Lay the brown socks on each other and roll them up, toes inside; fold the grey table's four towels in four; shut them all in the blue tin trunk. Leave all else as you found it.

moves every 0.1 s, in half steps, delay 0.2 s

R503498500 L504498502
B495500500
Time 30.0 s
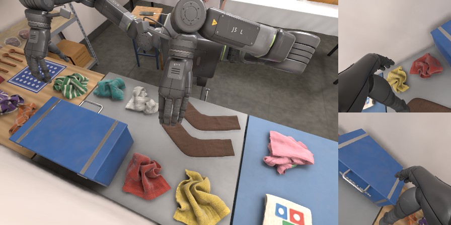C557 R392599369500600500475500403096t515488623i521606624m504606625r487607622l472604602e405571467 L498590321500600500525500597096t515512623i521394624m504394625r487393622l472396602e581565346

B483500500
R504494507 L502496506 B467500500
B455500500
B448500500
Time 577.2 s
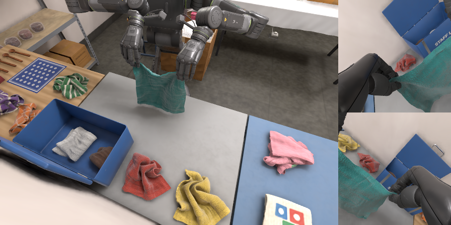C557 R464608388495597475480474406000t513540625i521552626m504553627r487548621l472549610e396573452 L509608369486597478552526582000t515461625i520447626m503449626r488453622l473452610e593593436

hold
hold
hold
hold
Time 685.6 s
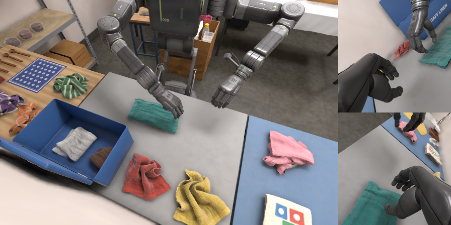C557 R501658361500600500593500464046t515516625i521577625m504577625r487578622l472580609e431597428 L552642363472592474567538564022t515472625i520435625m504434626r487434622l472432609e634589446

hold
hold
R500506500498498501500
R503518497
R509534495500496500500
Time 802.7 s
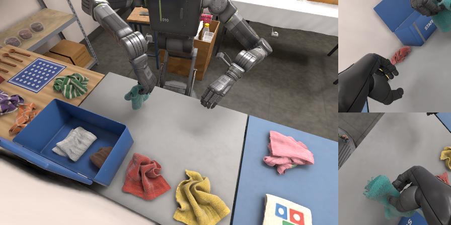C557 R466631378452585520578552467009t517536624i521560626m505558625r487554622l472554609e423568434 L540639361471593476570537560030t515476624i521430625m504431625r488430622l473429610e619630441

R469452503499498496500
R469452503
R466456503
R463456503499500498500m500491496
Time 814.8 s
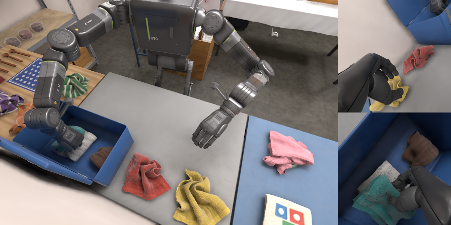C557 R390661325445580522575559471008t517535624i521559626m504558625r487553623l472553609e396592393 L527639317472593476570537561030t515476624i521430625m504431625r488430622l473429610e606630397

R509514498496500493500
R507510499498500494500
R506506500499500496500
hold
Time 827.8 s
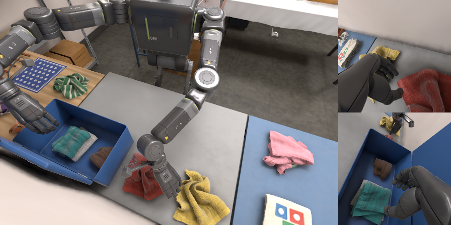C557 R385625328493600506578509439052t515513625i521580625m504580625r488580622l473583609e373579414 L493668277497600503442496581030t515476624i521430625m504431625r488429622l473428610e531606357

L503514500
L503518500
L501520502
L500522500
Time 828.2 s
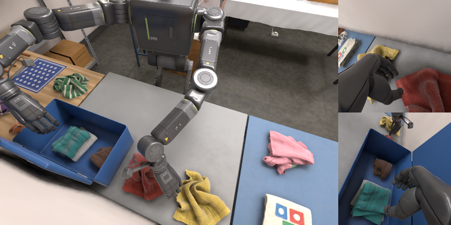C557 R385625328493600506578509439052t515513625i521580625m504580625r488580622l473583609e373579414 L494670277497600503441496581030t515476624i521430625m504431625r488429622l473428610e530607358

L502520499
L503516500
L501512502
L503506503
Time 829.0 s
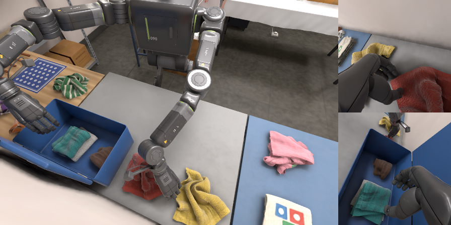C557 R385625328493600506578509439052t515513625i521580625m504580625r488580622l473583609e373579414 L493676276497600503442496581030t515476624i521430625m504431625r488429622l473428610e525610359

L501500504t500499500i500502500m500502500r500502500l500502500
L500498506t501494499r500506500l500505500
L499498508t501484497i500507499m500504499l500505500
L501498507501500502500t502476493i500512497m500506498r500504500l500504500
L501498507t502479493i500511497m500507498r500503500l500503500
Li499508498m500506499r500504500l500504500
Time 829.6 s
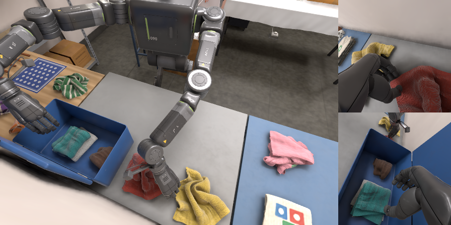C557 R385625328493600506578509439052t515513625i521580625m504580625r488580622l473583609e373579414 L493676277497600503442496581016t516466622i521435624m504434625r488435622l473432610e526610359

L500498506501500502500t501493497i499507498m500505499r500504500l500504500
L500498506m500505499r500504500l500504500
L498498507501500502500t501493498i500506498m500505499r500503500l500503500
L501498507501500502500i500506499r500503500l500503500
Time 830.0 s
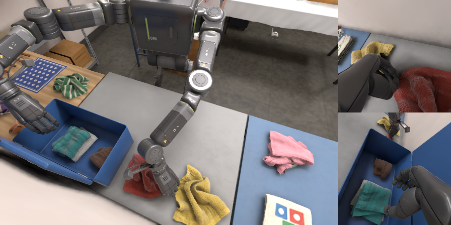C557 R385625328493600506578509439052t515513625i521580625m504580625r488580622l473583609e373579414 L492676278496600505442494581000t517453618i520443623m504440624r488440622l473438610e526610359

L501498507t501492497i500507499m501505499l500503500
L501498507501500502500t501491497m501505499r500503500
L501500504t501490496i500508497m500506498l500502500
Li500509497m500506498r500503500l500503500
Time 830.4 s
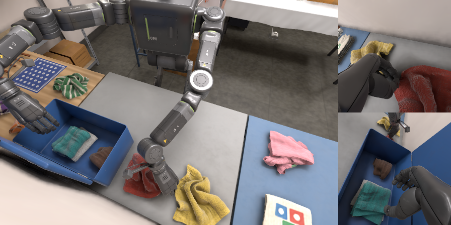C557 R385625328493600506578509439052t515513625i521580625m504580625r488580622l473583609e373579414 L491676279496600505442493581000t517452619i521444624m504442624r488443622l473441610e527610359

Lt501489495
hold
Lt501488495i499510496m500505498r500501500
Lr500501500l500501500
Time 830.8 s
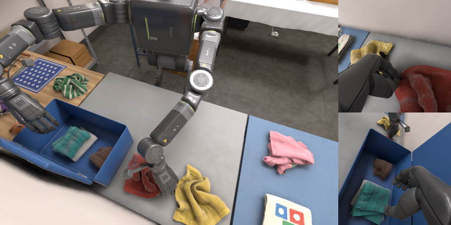C557 R385625328493600506578509439052t515513625i521580625m504580625r488580622l473583609e373579414 L491676279495600506442493581000t517452620i521444624m504444624r488446622l472444610e527610359

Li499511496m500503499
Lt502489495r500501500l500501500
Lr500501500
L503498503i499512496m500503499r500501500l500501500
L503496503t502489495
L503492503r500501500
L503488503i499513495l500501500
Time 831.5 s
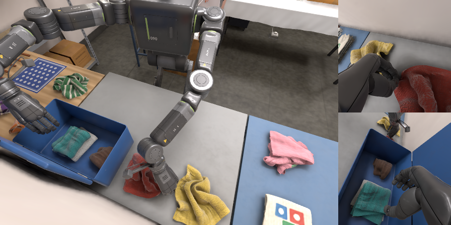C557 R385625328493600506578509439052t515513625i521580625m504580625r488580622l473583609e373579414 L491676279495600506442493581000t516450620i521444625m504448623r488448622l472446610e527610359

L503484503t502488494m500503499
L503480503r500501500
L503476503
L502474506t500507504i501504500m500501502r500504500l500504500e503482492
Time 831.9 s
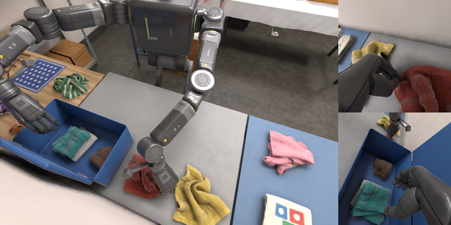C557 R385625328493600506578509439052t515513625i521580625m504580625r488580622l473583609e373579414 L491674279495600506442493581000t515450620i520444625m504448623r488449622l472447610e528610359

L501470507
L502464509t500505504i500506500m500503502
L502462511t499500502i500507499m500504500
L503460513t499500500i499504499m501500500r500497500l500497500
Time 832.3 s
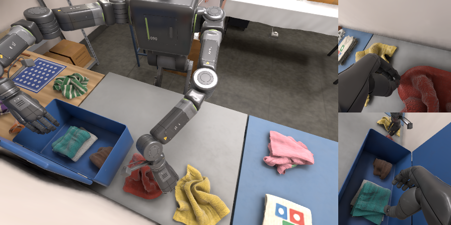C557 R385625328493600506578509439052t515513625i521580625m504580625r488580622l473583609e373579414 L491670279496600505442493581000t516455623i521445626m504449625r487452622l472450610e531606357

Lt500499499i499504498
L504490505t500498499i499503499
Lt500496499i500505499m500501499
Lt500495499
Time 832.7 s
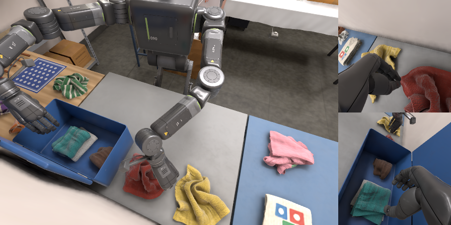C557 R385625328493600506578509439052t515513625i521580625m504580625r488580622l473583609e373579414 L491663281495600505442493581000t515457624i521447626m504450626r488450622l472448610e535604356

Lt500497499i500505498m500501499
Li499504499
hold
hold
hold
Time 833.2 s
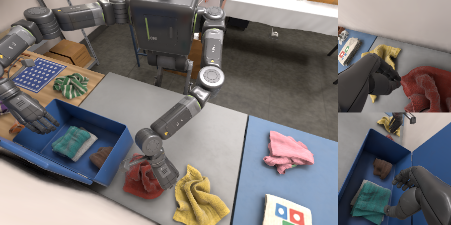C557 R385625328493600506578509439052t515513625i521580625m504580625r488580622l473583609e373579414 L491663281495600506442493581000t515457624i521447626m504450625r488450622l472448610e535604356

hold
hold
Li500504499
hold
hold
Lt500498499
Li500503499
hold
Lt500497499
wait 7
Li500501499
Lt500497499l500499500
L501500502496500498500t500503500i500494501m499495501r500494500l499494500
L500500500493500495500t499516501i501483502m499482503r500486501l499486501
L499502498t500524500i501476501m500479501r500477500l499481500
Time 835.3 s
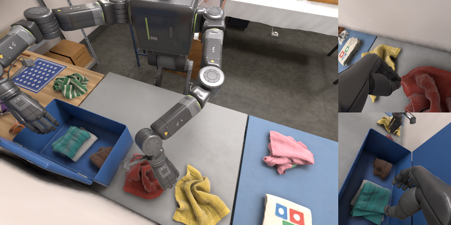C557 R385625328493600506578509439052t515513625i521580625m504580625r488580622l473583609e373579414 L491663281495600505442493581000t515459624i521449626m504450625r488449622l472447610e535604356

L497502497t500521499i500477499m501486499r500484500l501481499
L497504497m500489498r500491499
L500504497m500493499r500494499l501494499
L499502498t500501500i500499499
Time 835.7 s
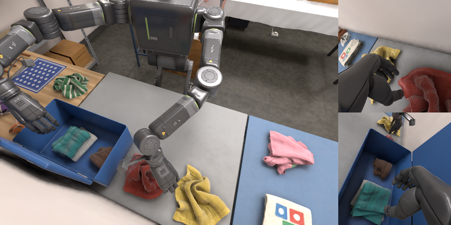C557 R385625328493600506578509439052t515513625i521580625m504580625r488580622l473583609e373579414 L491664280498600503441496581041t514483624i522424626m504428625r487427622l472423609e532604357

L499502498
L499502498t501499501
L500504497
hold
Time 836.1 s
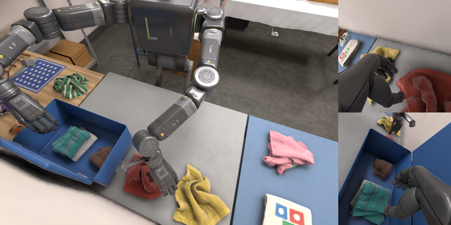C557 R385625328493600506578509439052t515513625i521580625m504580625r488580622l473583609e373579414 L490665279498600503442496581045t514484624i522423625m504424625r487423621l472422609e531605357

hold
hold
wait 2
L504502502t500499500i499501500m500501500r500501500
L507508502500498500500
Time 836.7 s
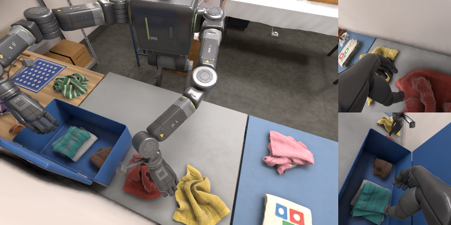C557 R385625328493600506578509439052t515513625i521580625m504580625r488580622l473583609e373579414 L490666279498600503442496581044t515483625i522423625m504424625r487423621l472422609e529605357

L511516501i500501500
L514520498499496498500
L516522497499496498500
L511522501500496500500
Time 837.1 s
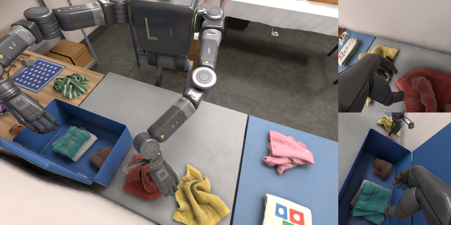C557 R385625328493600506578509439052t515513625i521580625m504580625r488580622l473583609e373579414 L491669279498600503440497580043t515482625i521424625m504425625r487424621l472422609e529607358

L510520502
L504518502
L503514500
L500512503
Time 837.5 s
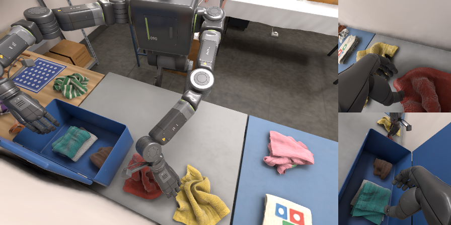C557 R385625328493600506578509439052t515513625i521580625m504580625r488580622l473583609e373579414 L493674278498600503439497579043t515482625i521424625m504425625r487424621l472422609e527609359

L503510503
L503508503
hold
hold
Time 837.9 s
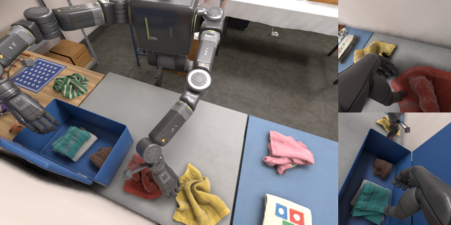C557 R385625328493600506578509439052t515513625i521580625m504580625r488580622l473583609e373579414 L492676278498600503439497579042t515482625i521424625m504425625r487424621l472422609e525610359

L502500506t500497499i500502500m500502500r500502500l500503500
L501500507t500495499m500501500r500506500l500506500
L501500507t500498500m500501500r500502500l500503500
Lt500499500r500505500l500504500
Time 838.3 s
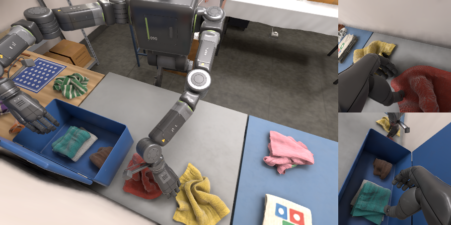C557 R385625328493600506578509439052t515513625i521580625m504580625r488580622l473583609e373579414 L492676278498600503439496579039t515480624i521426625m504426625r487426621l472425609e526610359

L500500506t500493499i500504500m500502500
L500500506t500489498i500506499m500503499l500503500
L499500508501500502500t501484496i499509498m500505499r500502500
L501498507t501484496i499509498m500506499r500502500l500503500
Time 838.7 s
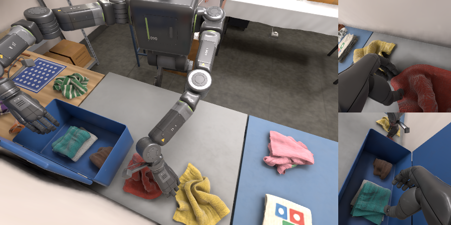C557 R385625328493600506578509439052t515513625i521580625m504580625r488580622l473583609e373579414 L492676279498600503439497579033t515476624i521428625m504427625r487431621l472428609e526610359

L502498506i500507499m500505499r500503500l500503500
L500496506t501493499i500505500m500505500r500504500l500504500
L500496506t500495500i500504500m500504500r500504500l500504500
L498496507t500495499i500505499m500505500r500504500l500504500
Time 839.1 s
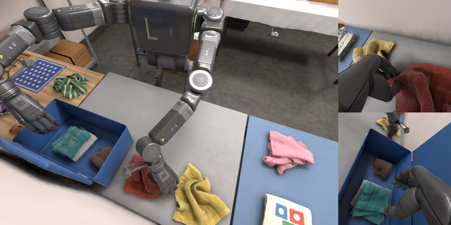C557 R385625328493600506578509439052t515513625i521580625m504580625r488580622l473583609e373579414 L491677280497600504439496579009t516460620i521438623m504433624r488434621l472432609e527610359

L500498506t500494498i500506498m500505499r500504500l500504500
L500498506t500493498m500506499r500504500l500503500
L500498506i500506499l501502500
L498498507i500507499l501502500
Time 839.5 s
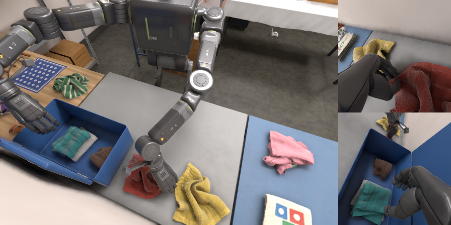C557 R385625328493600506578509439052t515513625i521580625m504580625r488580622l473583609e373579414 L491676281498600503439496579005t517458620i521439624m504436625r487439621l472437609e527611359

Lt500493497i500508498m501505498r500502500l500502500
L501498507t500492497m501506498l500502500
Li499508497r500502500l500502500
Lt499491497
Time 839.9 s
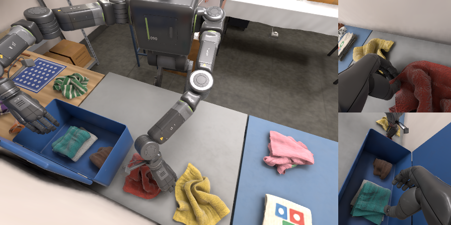C557 R385625328493600506578509439052t515513625i521580625m504580625r488580622l473583609e373579414 L490676281497600503439496579004t518458621i521440625m504438625r488442621l472440609e528611359

hold
L501498502
Li500509498
Lr500501500l500501500
Lm500505498
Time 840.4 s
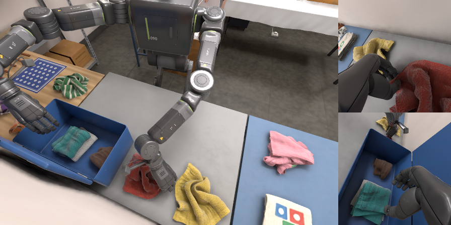C557 R385625328493600506578509439052t515513625i521580625m504580625r488580622l473583609e373579414 L490676282497600503439496579004t518458621i521440625m504439625r488443621l473441609e528611359

Lt499490496i499509497m500506498r500501500
Lt499489496l500501500
L503498503i499510497r500501500
L503496503
L503490503
L503486503l500501500
L504480502m500506498
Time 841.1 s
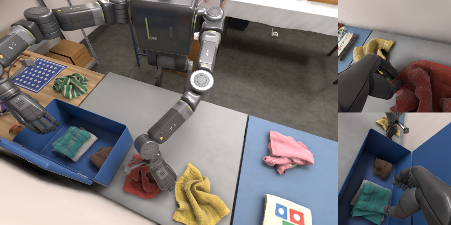C557 R385625328493600506578509439052t515513625i521580625m504580625r488580622l473583609e373579414 L490676282498600503439496579003t518458622i520440625m504440625r488445621l473443609e528611359

L504478502
L503474503t500488495r500501500
L501470507i500511496
L501464510
